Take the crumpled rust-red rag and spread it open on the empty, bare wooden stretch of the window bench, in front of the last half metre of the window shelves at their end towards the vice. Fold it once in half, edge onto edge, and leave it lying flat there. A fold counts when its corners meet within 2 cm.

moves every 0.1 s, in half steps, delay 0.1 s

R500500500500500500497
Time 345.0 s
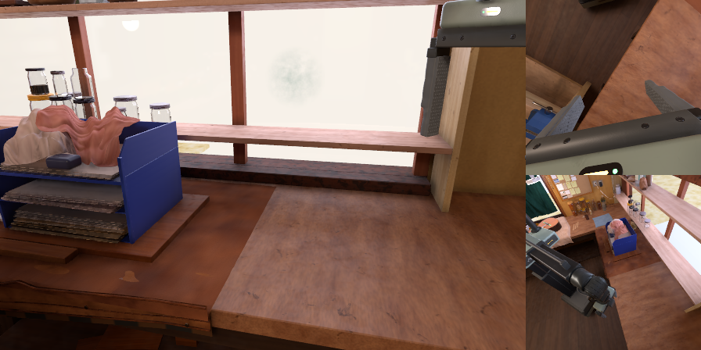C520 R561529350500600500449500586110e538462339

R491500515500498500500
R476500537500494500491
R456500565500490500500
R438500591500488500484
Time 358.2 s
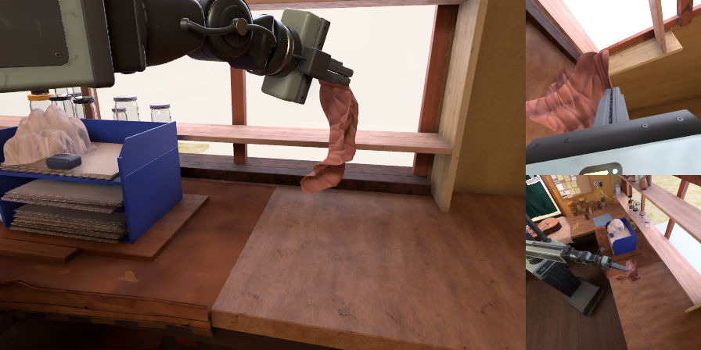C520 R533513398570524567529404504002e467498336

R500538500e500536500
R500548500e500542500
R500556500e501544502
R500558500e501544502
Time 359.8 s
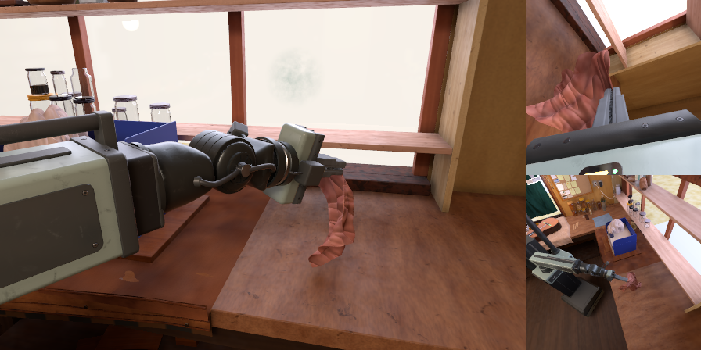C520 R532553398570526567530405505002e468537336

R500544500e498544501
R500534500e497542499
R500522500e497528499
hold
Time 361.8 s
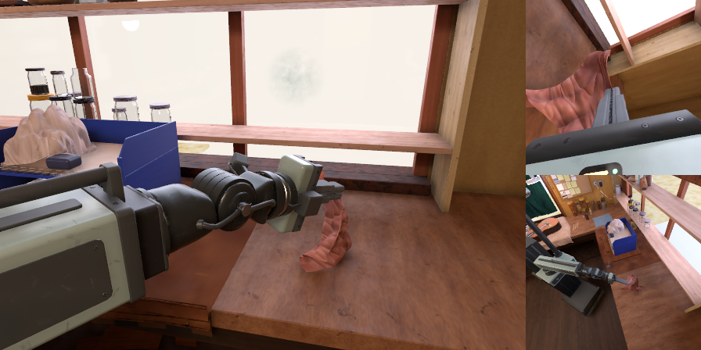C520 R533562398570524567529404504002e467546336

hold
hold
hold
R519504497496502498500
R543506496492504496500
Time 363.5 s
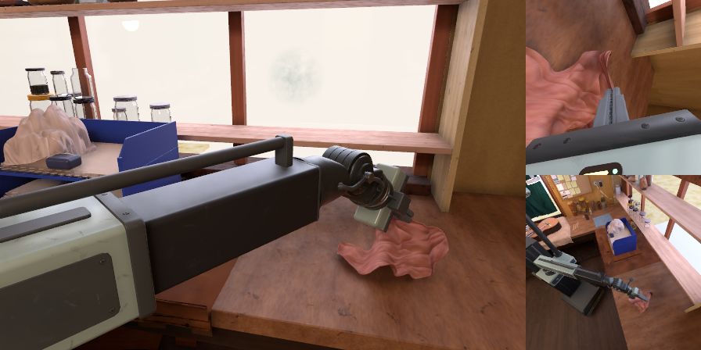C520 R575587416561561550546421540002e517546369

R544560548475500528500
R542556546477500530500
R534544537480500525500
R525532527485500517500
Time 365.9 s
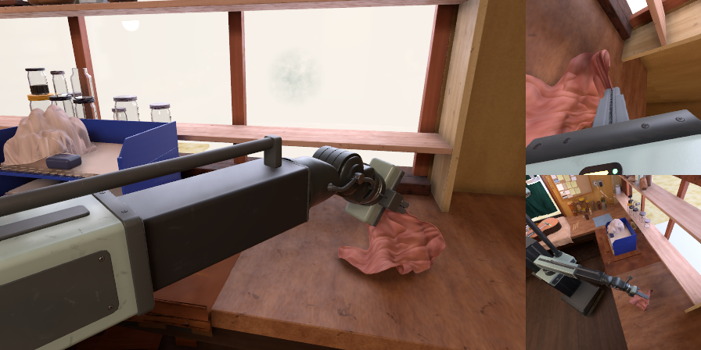C520 R570579415566550557546414522002e507546362

R484500494505502504500
R466500489510506508500
R446504483510508512500
R432510477511510517500
R427518476512510521500
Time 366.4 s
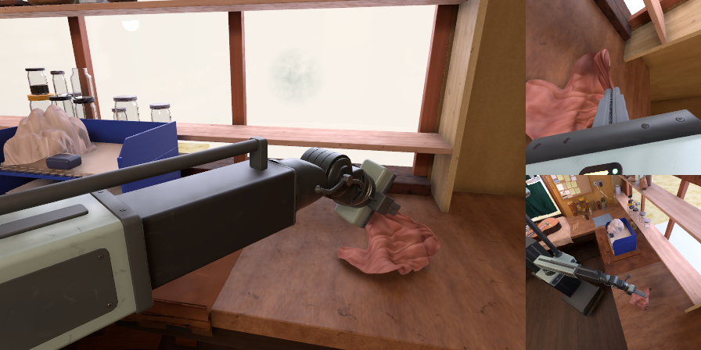C520 R562580413565551557553416514002e497546358

R430526477505510523500
R437544477493506526500
R448560479483502528500
R463570484475500531500
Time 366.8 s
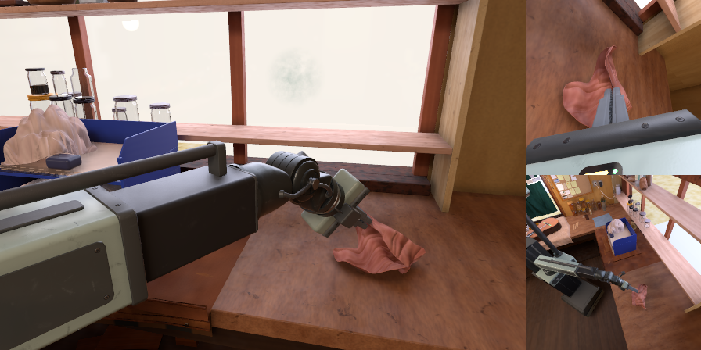C520 R547587407558561553568427510002e489546356

R475570488472500530500
R485556491476500525500
R491538494482500519500
R496520498491500511500
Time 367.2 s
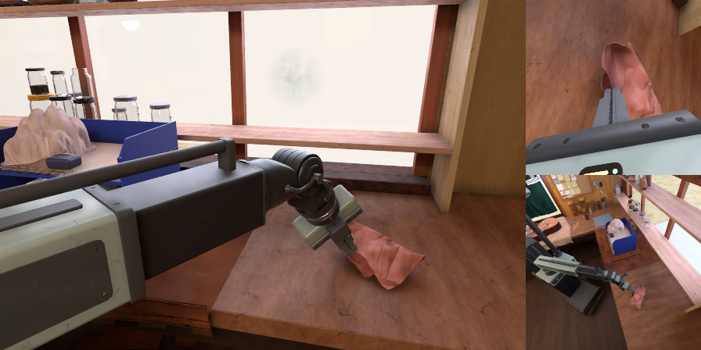C520 R542599405544580541580445521002e495546362

hold
hold
hold
R502500499
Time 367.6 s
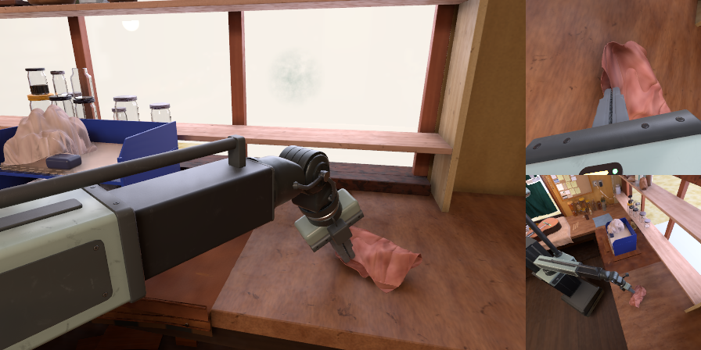C520 R542601405541583538582448523002e496546363

R502500499500500500520
R500500500
hold
hold
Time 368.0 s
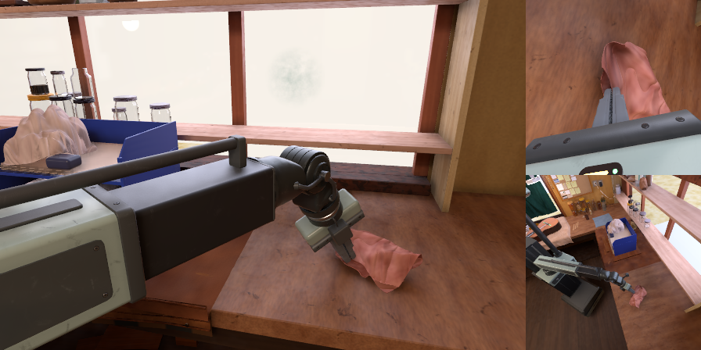C520 R542601405541583538582448523006e496546363

hold
R496486498507500493500
R492466496517500482503
R491444494520492468500
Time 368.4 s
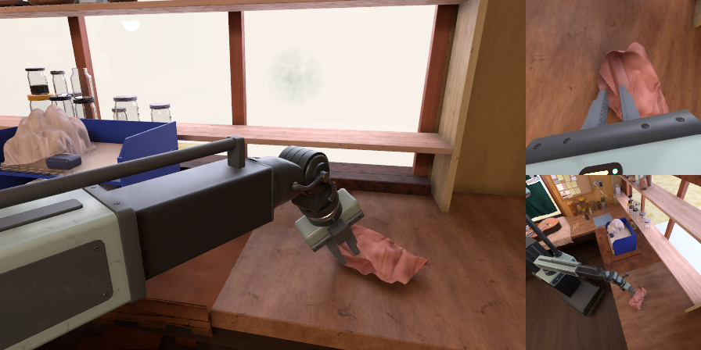C520 R541599405545579541580444521025e492546359

R493428497515482454500
R496432498502470448500
R499454498484462451503
R504478499469460453500
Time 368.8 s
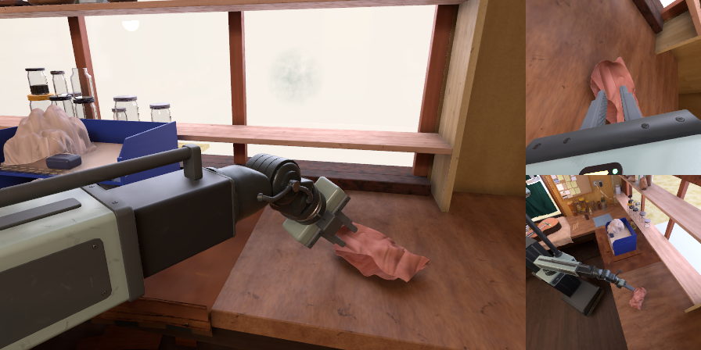C520 R540586404559560554553421529028e482546350

R503492501461458456500
R503498501458458461500
R506498498458460461504
R506500498456460459500
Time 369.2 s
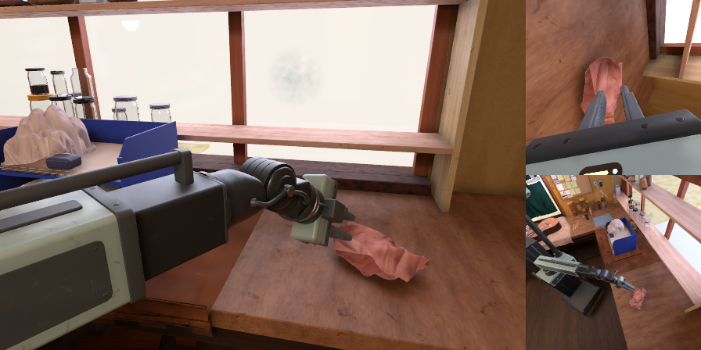C520 R541584404560557556513424564032e482545350

R506500498456458459500
R509500499458458461500
R510500501458458461505
R510500501458460461500
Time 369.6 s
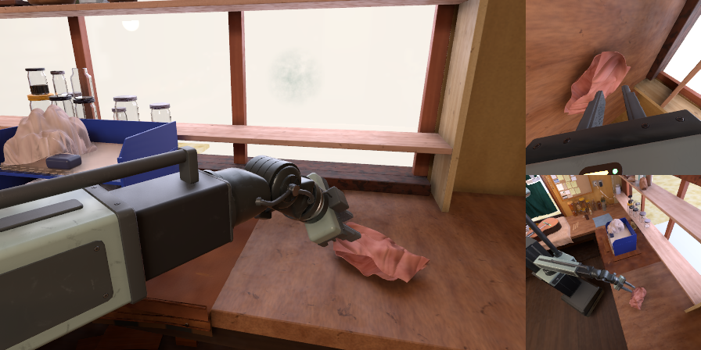C520 R543584403560557556470451582037e484546350

R512500500458460461500
R514500500458458461500
R517500501458458461503
R517500501462464465500
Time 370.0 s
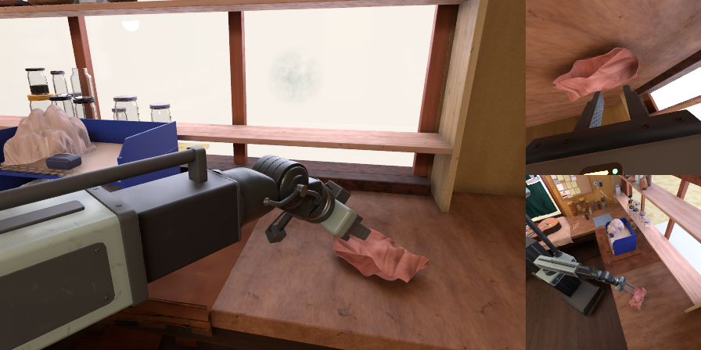C520 R545584404560557556436492576040e487546350

R513500501472474473500
R507500500483484482500
R503500501493494493500
hold
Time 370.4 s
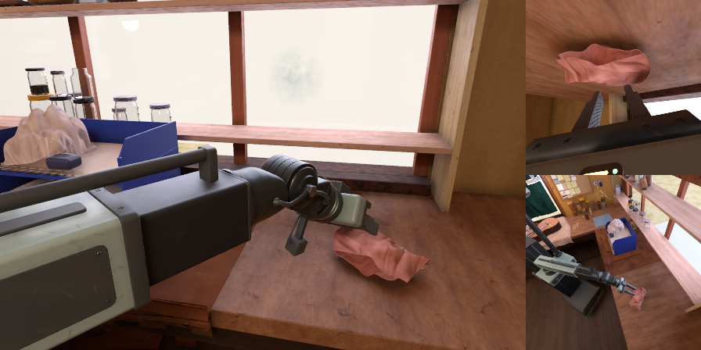C520 R548584404560557556425518563040e489546350

hold
R502498499501500502509
R509500499503506505500
R520502501508512512526
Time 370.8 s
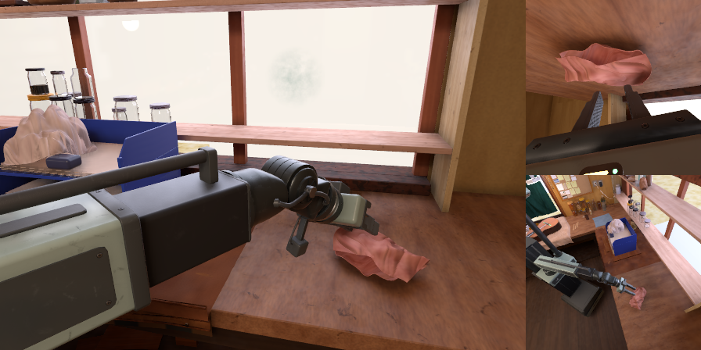C520 R548584404560557556425517564040e489546350

R531506504514518517500
R540510502514522522528
R542520501512524526500
R540528502509522528503
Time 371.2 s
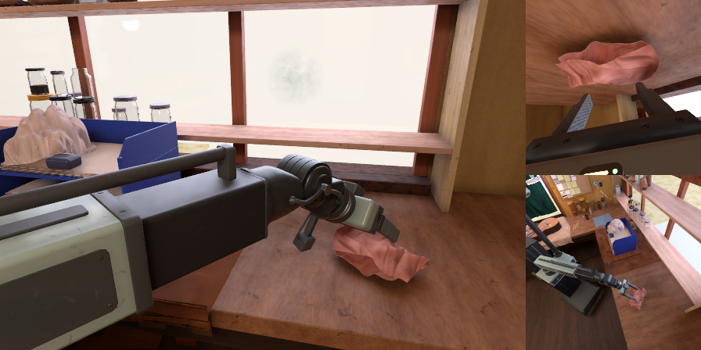C520 R555586404560561553434500575082e498545354

R531542504497518528500
R521554503484510527500
R508556502477504530500
R500554500477502530500
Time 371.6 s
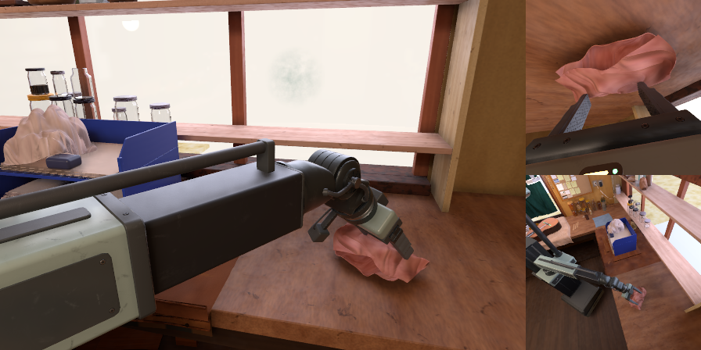C520 R561596405551575543444491582085e509546362

R497542499479500523500
R496530498485498517500
R496514498492500510500
R499504498498500504500
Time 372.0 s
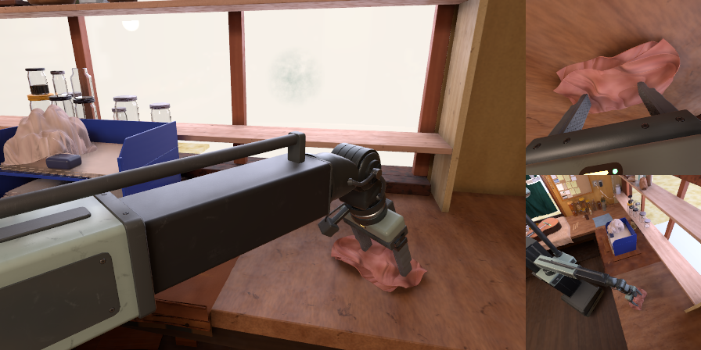C520 R561604405538587532445493583085e516546368

hold
R500500500
R501498502502500499500
R501486502506500491500
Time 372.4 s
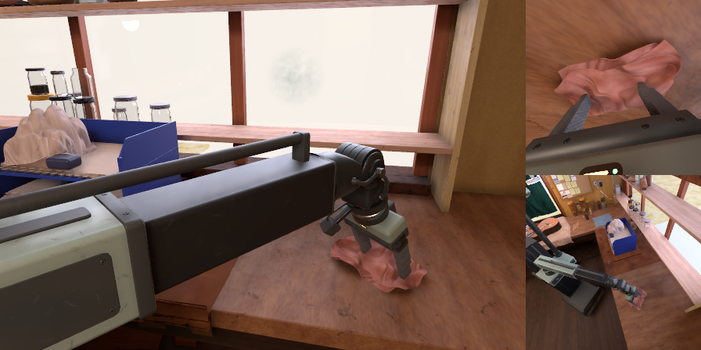C520 R561604405537587532445493583085e516546368

R501472502512500482500
R501452502523500473500
R497434499528500467500
R475428488528500467500
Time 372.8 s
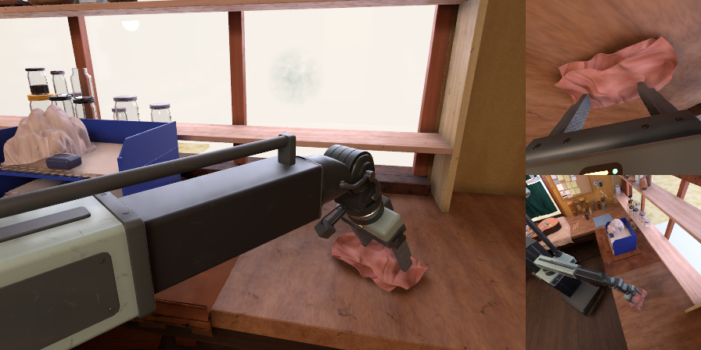C520 R561597405550576542444491582085e506546360

R453434476525500472500
R449452474517500479500
R460472479509500489500
R478488488504500495500
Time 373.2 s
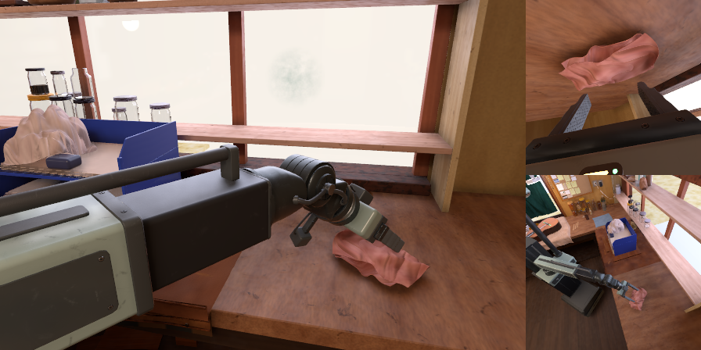C520 R552585400562559552442489581085e490546349

R492494496
hold
hold
R475494480503500498500
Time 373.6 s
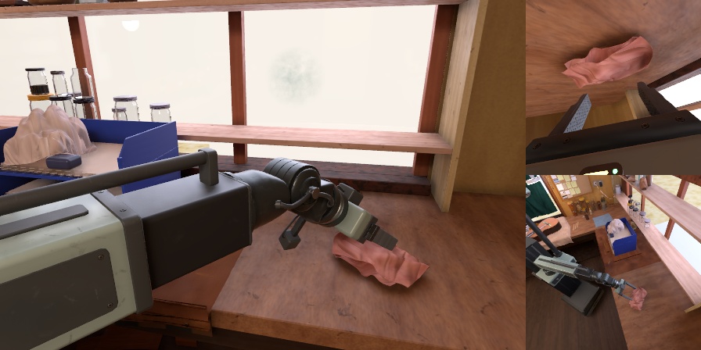C520 R550584399563557553442489581085e489546348

R452488460504500495500
R443484449506500494500
R449486455505500497500
R468492473503500498500
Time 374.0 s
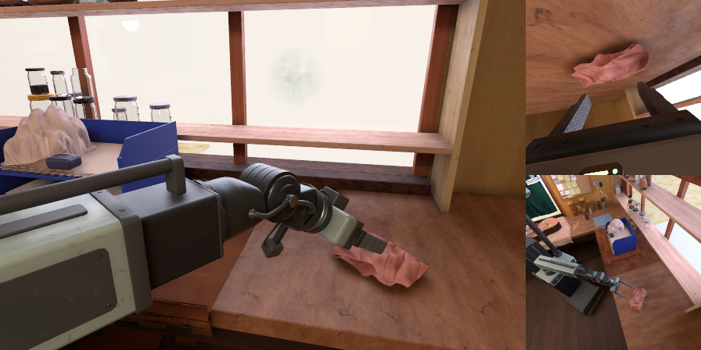C520 R540581391565553555442488580085e477546337

hold
hold
hold
R512500507497500499503
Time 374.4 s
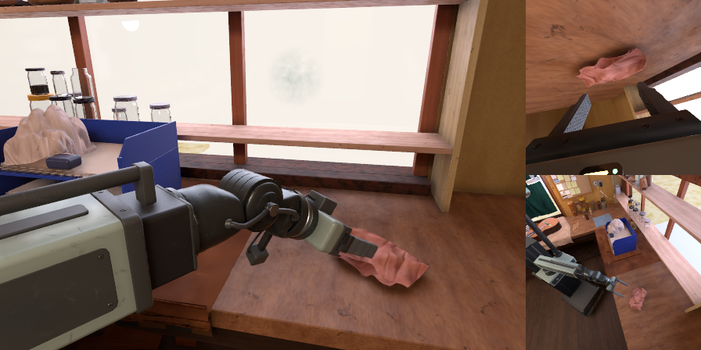C520 R538581389565552555442488580085e475546336

R525502520496500498507
R540506531494498499500
R549510537492496498511
R554514541488496500500
